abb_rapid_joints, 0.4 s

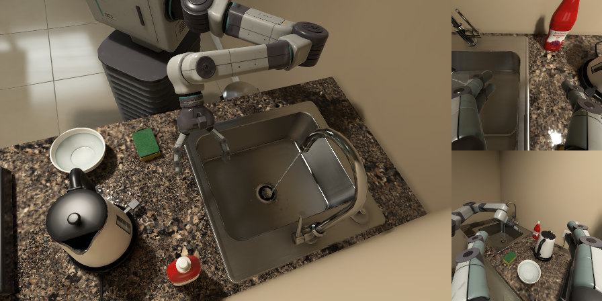R joints 79 56 -28 126 124 -47 70, 469 -63 464, 14 99 -7, 98 -12 18, 126, tips 0 -75 146, 12 74 147, -12 74 147. L joints 82 97 -57 131 -123 90 -16, 472 486 160, 52 50 -70, 68 -73 -1, 112, tips 0 67 146, 12 -63 147, -12 -62 147. Torso joints 222. Camera 778 608 815, -48 -11 -87, -42 90 11
T_ROB_R: MoveAbsJ [79.4,55.8,-28.1,126.2,123.7,-47.4,70.0], vmax, fine, tool0;
T_ROB_R: g_MoveTo 126.1;
T_ROB_R: Set_thumb [0.0,-74.9,145.6];
T_ROB_R: Set_index [11.5,73.6,146.7];
T_ROB_R: Set_middle [-11.5,73.6,146.7];
T_ROB_L: MoveAbsJ [82.0,96.7,-57.2,130.7,-123.0,89.9,-16.1], vmax, fine, tool0;
T_ROB_L: g_MoveTo 112.3;
T_ROB_L: Set_thumb [0.0,67.3,146.1];
T_ROB_L: Set_index [11.5,-62.7,146.9];
T_ROB_L: Set_middle [-11.5,-61.6,146.8];
Set_torso [222.3];

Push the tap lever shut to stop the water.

T_ROB_R: MoveAbsJ [79.7,55.7,-28.1,126.2,123.7,-47.5,70.2], vmax, fine, tool0;
T_ROB_L: MoveAbsJ [83.2,103.2,-61.8,124.8,-127.0,89.2,-13.0], vmax, fine, tool0;
T_ROB_L: g_MoveTo 99.8;
T_ROB_L: Set_thumb [0.0,61.1,146.1];
T_ROB_L: Set_index [11.5,-56.2,146.8];
T_ROB_L: Set_middle [-11.5,-54.2,146.7];
Set_torso [221.3];
